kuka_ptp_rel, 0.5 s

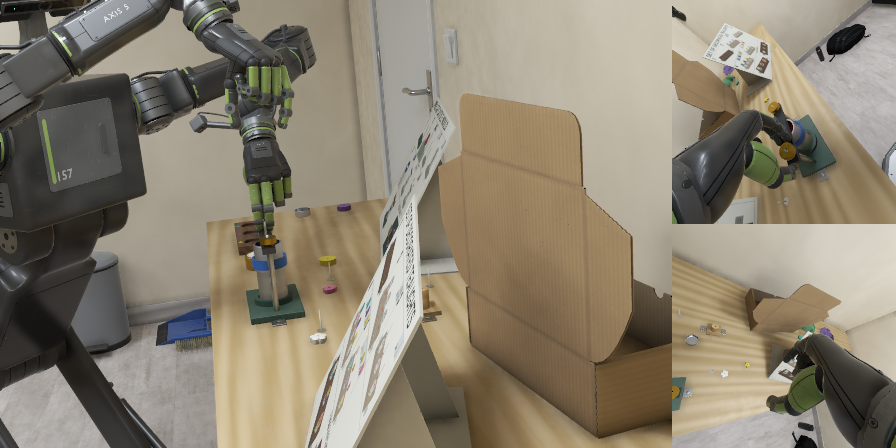R joints 108 17 -75 72 73 -91 38, 583 -58 351, -1 -11 -99, 97 22 -3, 39, tips 15 10 125, 15 83 125, 6 44 74, -10 41 66, -22 39 59. L joints 114 54 -116 129 75 -45 38, 404 121 141, 0 0 -100, -72 69 0, 36, tips 15 -21 124, 24 -72 126, 7 -73 125, -10 -41 66, -22 -39 59. Torso joints 389. Base. Camera 1442 -1027 525, -59 77 -25, 81 58 -10

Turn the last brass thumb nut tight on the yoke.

R: PTP_REL {A1 -0.07, A2 0.04, A3 -0.02, A4 0.07, A5 -0.03, A6 0.05, A7 0.03}
R: GRIP(39.0)
L: PTP_REL {A1 -2.84, A2 -14.81, A3 5.22, A4 4.29, A5 -11.95, A6 -35.12, A7 64.13}
L: GRIP(36.4)
